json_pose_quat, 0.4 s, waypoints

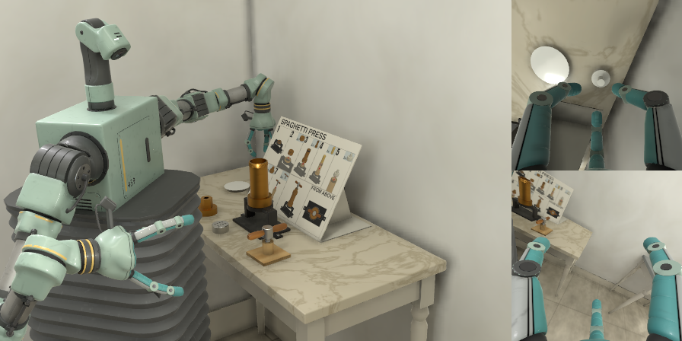R 326 -307 284, 60 77 -21, 78 -62 -5, 142, tips 0 -82 147, 71 41 147, -71 41 147. L 165 796 112, -1 -1 -100, -5 100 -1, 52, tips 0 34 146, 30 -18 147, -30 -17 146. Base. Camera 819 -1272 807, -30 90 -33, 95 30 -4
{"right": {"position": [0.326, -0.307, 0.284], "rotation": [0.292, -0.707, -0.322, -0.558], "gripper": 0.142, "thumb": [0.000, -0.082, 0.147], "index": [0.071, 0.041, 0.147], "middle": [-0.071, 0.041, 0.147]}, "left": {"position": [0.165, 0.796, 0.112], "rotation": [0.004, 0.024, -1.000, 0.007], "gripper": 0.052, "thumb": [0.000, 0.034, 0.146], "index": [0.030, -0.018, 0.147], "middle": [-0.030, -0.017, 0.146]}, "base": [0.000, 0.000, 0.000]}

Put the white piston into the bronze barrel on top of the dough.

{"right": {"position": [0.325, -0.307, 0.284], "rotation": [0.292, -0.706, -0.322, -0.559]}, "left": {"position": [0.172, 0.805, 0.096], "rotation": [0.004, 0.052, -0.999, 0.000], "index": [0.029, -0.018, 0.147]}}
